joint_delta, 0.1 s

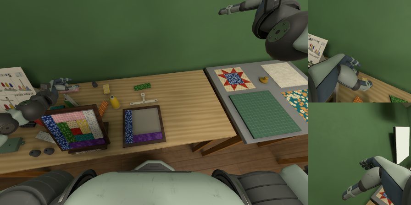R joints 157 51 69 128 76 32 53, 509 -216 627, 83 45 -31, 54 -79 28, 81, tips 13 -10 103, 18 89 104, 3 90 105, -11 90 102. L joints 109 104 64 126 18 24 -16, 494 384 322, 67 -57 -47, -65 -76 0, 33, tips 13 -8 104, 13 -71 105, 6 -36 62, -9 -33 56. Torso joints 811. Base. Head 0 58. Camera 122 0 750, 53 0 -85, 0 -100 0

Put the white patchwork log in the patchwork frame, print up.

R501500500501501499501500 L500501500501500500500499t499500500i500500500m500500499r500500500 B479558512 E500499
